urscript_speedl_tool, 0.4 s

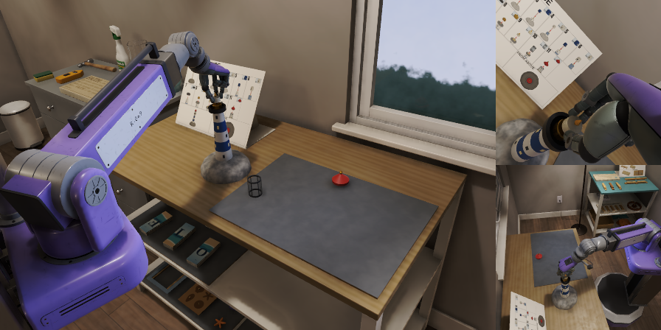R -145 482 1164, 4 100 1, 53 -3 85, 18, tips 15 30 121, 24 63 123, 6 62 122, -8 28 64, -17 31 56. Camera 1565, -5 54 84, 100 9 0

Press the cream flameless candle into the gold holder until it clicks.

speedl(in_tool([0.001, -0.002, 0.018, 0.00, 0.00, 0.00]), a=5)
rq_move(245)
set_thumb([0.000, 0.000, 0.000])
set_index([0.000, 0.000, 0.000])
set_middle([0.000, 0.000, 0.000])
set_ring([0.000, 0.000, 0.000])
set_little([0.000, 0.000, 0.000])
